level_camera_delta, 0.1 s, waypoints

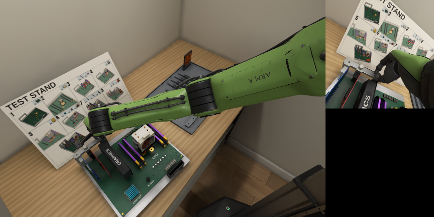R -246 618 366, 0 100 0, -64 0 77, 0, tips 5 37 125, 25 52 125, 7 45 70, -10 41 62. Base. Camera 730, 0 78 63, 100 0 0

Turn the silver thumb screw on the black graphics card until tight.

R500500500500501500500t511507498i497493498m500500499r500500500 B500500500
